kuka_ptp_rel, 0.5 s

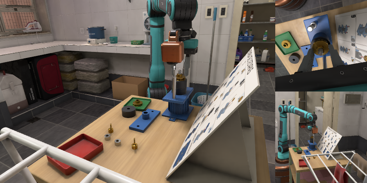R joints -14 -2 100 0 81 32, 626 136 973, 0 0 -100, 31 95 0, 39. Camera 1333 107 1170, -91 -18 -36, -18 98 -5

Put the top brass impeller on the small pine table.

PTP_REL {A1 0.10, A2 0.05, A3 0.05, A4 0.00, A5 -0.10, A6 -0.11}
